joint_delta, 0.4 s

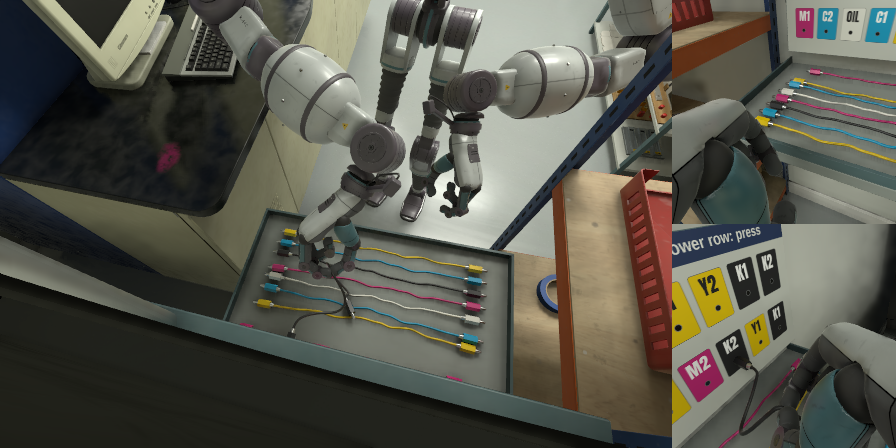R joints 76 13 -92 86 14 -83 149, 789 123 929, 51 37 -78, 59 -80 1, 0, tips 25 50 132, 28 65 134, 9 56 79. L joints 7 45 -35 130 -9 -83 115, 495 240 844, 38 -26 -89, -57 -82 -1, 17, tips 24 -32 133, 25 -84 135, 9 -55 93. Torso joints 554. Base. Camera 947 270 1539, -38 -28 -88, -48 88 -7

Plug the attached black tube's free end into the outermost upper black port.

R500500500500501499500501t504524485i505477484m500500500 Lt500500500i500500500m500500500 B500500500
